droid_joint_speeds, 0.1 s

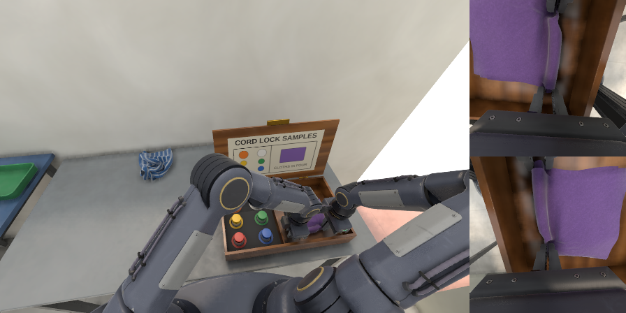R joints 60 27 25 124 -58 31 -78, 301 -394 831, 1 0 -100, 100 0 1, 4. L joints -53 75 11 76 -29 50 -10, 301 -254 829, 1 0 -100, -100 0 -1, 16. Torso joints 528. Base. Head -8 47. Camera 51 -14 1544, 67 -9 -73, -14 -99 0

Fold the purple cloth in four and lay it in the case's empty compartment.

[0.00, -0.01, 0.00, 0.01, 0.01, 0.00, -0.01, 0.85, -0.01, -0.03, -0.01, 0.05, -0.01, -0.03, 0.02, 0.81, 0.000, 0.000, 0.000, 0.00, 0.00, 0.00]
